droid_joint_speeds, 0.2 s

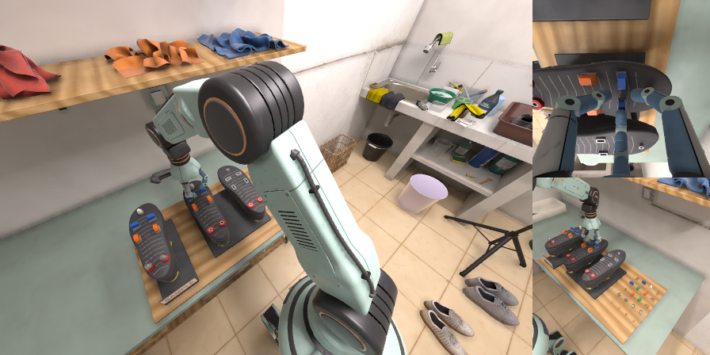R joints -14 27 88 -2 57 45, 516 131 193, 0 1 -100, 86 -51 0, 32, tips 0 -24 146, 21 12 147, -20 11 147. Torso joints 285. Base. Camera 35 163 714, 53 -40 -75, -60 -80 0

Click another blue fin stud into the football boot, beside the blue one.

[-0.01, 0.08, 0.01, -0.01, -0.08, 0.01, 0.78, 0.000, 0.000, 0.000, 0.000, 0.000, 0.000, 0.000, 0.000, 0.000, 0.000, 0.000, 0.000, 0.00]
